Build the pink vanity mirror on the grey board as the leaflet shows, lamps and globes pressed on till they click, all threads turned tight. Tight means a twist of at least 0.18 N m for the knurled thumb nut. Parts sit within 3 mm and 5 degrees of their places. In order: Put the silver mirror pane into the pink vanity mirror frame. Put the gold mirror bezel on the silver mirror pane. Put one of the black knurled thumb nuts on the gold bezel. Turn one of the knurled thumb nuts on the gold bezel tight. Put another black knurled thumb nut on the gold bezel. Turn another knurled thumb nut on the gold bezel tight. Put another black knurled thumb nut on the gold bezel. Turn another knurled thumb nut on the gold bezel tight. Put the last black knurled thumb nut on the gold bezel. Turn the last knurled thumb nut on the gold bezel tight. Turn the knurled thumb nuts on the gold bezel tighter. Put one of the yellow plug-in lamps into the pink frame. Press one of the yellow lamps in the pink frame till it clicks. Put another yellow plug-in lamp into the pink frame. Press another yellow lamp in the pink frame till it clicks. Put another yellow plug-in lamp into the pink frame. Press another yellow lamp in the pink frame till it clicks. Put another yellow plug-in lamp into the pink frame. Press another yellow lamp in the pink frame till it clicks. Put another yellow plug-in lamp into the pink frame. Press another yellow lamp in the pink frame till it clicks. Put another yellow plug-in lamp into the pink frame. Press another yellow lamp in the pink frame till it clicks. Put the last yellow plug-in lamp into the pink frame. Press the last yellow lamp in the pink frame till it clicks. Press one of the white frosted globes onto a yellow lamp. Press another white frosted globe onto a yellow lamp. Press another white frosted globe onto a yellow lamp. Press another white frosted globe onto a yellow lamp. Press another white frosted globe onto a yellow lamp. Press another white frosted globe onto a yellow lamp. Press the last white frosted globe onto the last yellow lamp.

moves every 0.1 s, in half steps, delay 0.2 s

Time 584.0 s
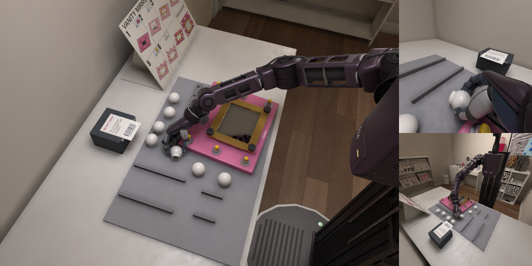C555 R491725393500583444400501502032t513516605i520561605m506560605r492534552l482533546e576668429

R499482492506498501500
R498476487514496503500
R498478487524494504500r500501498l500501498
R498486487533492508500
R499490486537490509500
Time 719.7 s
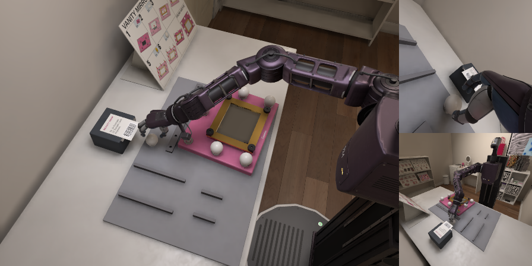C555 R471716402479597509402479502047t513510604i520569605m505569605r492533555l482533550e561658427

R498516498503500505500e497508493
R496522499i500503500
R496524501
R496526499t500499500
R496524499
R498514500
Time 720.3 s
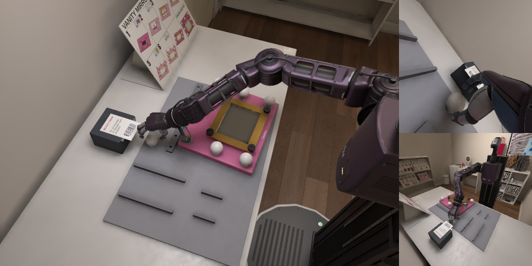C555 R470721403477597510403477501052t513507604i520572605m505572605r492533555l482533550e561661425

hold
hold
Rt500506500i500495500m500495500
hold
Ri500495500m500495500
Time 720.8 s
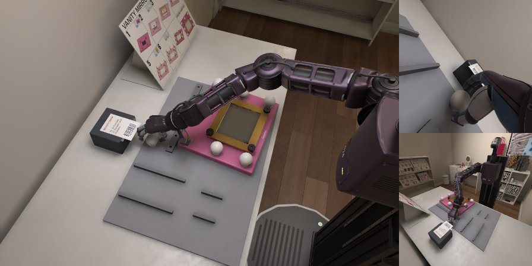C555 R470724403477597510403477501053t513507604i520572605m505572605r492533555l482533550e560663424

Rt500504500i500495500m500495500
Rt500504500i500495500m500495500
Rt500504500i500495500m500495500
Rt500504500i500495500m500495500
Rt500499500i500499500m500499500
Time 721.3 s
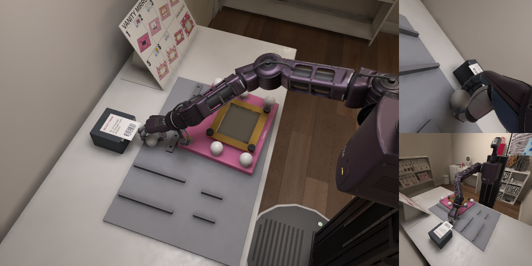C555 R470724403477597510403477501037t513514604i520564605m505564606r492533555l482533550e560663424

Rt501513498i500494499m500494498r500500499l500500499
Rt502527493i499488497m500488496r500500498l500500498
Rt503536487i498483495m499483493r500500497
Ri498483495l501500498
Rt504535486i498480494m499482493r500500498l501501498
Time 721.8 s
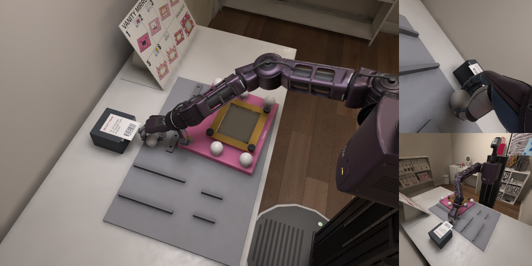C555 R470724403477597510403477501032t512517604i520561605m506561605r492533554l482533549e560663424

Rt505534487r500500498
Rr500500498l500500498
R500496498i497480494r500500498l500500498
R505482495
R513464494r500500498l500500498
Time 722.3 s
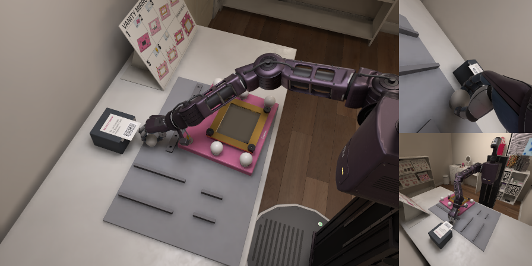C555 R470724403477597510403477501031t512517604i521561605m504560605r492533551l483533546e560663424

R534450494
R552448495
R567452498m500484494r499501499l500501499e538466560
R579460500e540468558
R585472502e546478557
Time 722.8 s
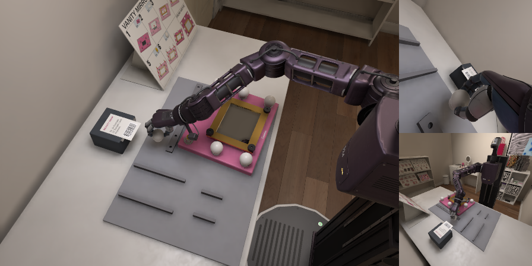C555 R478714402477597510403477501031t512517604i521561605m504560605r492533549l482533544e564658432

R587486502e547492552
R577494502r500501499l500501500e543496543
R561498501e533498531
R533500500e517500515
R513502498e505496505
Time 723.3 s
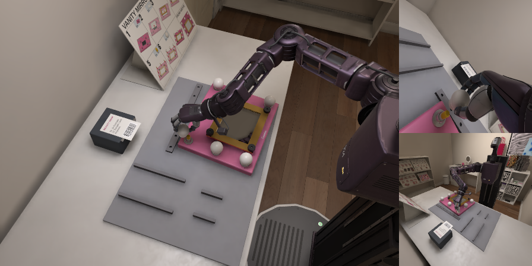C555 R498709403477597510403476501031t512517604i521561605m504560605r491535548l482535543e575653446

hold
hold
R502514498
R502530498
R503536496502500502500
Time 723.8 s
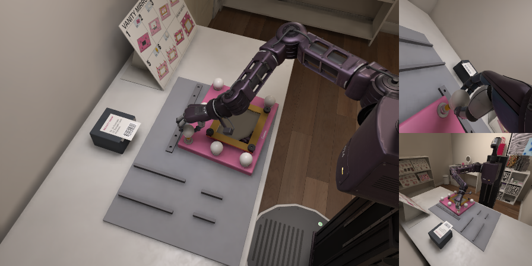C555 R501709403477597510403477501031t512517604i521561605m504560605r492535547l482535543e577653447

R503532496
R503528496
R500524498
R500520498
R500526498
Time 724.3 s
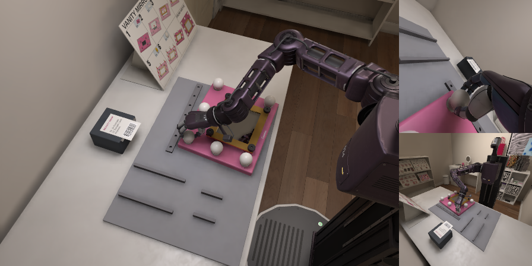C555 R501717403476597511403476501031t512517604i521561605m504560605r492535547l482535543e577659447

R500528498
R500522500
R500508500
R500494500
R498492500
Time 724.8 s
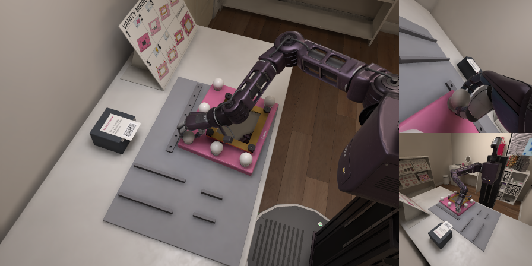C555 R502718403475596511403475501031t512518604i521562605m504560605r492535547l482535543e577660446

hold
R500494498t503534487i497481495r500501499
hold
Rt502527491i498486496m500488495r500501500
R500496498t501510498i499495499m500496499r500499500
R500498498t500499500i500501500m500501500
Rt500497500i500503500m500503500e498494500
R502496498t500496500i500505500m500505500
R507480495t500487499i499514499m500514499r500498502l500498502
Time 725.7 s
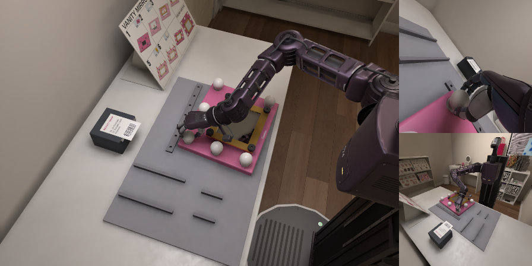C555 R501717403477597511403476501033t512515605i521562606m504560605r492535547l482535543e577659447

R509462494t500490500i499509500m501511500r500499505l500499502
R510444490t500494500m501507500l500498504
R509432485r500500503e499458504
R502418480t500502500r500501503l500500502e496446501
R494410477r500501503l501500501
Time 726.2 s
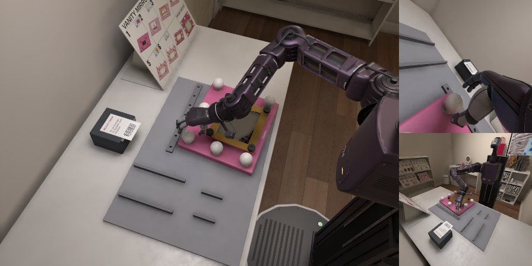C555 R503710402476597511403476501056t512504604i520573605m505573605r492533551l482534545e578655448

R492420478l501500501
R495444483r500500502l500500501
R498468491l500500501
Rl500500501
Rl500500501
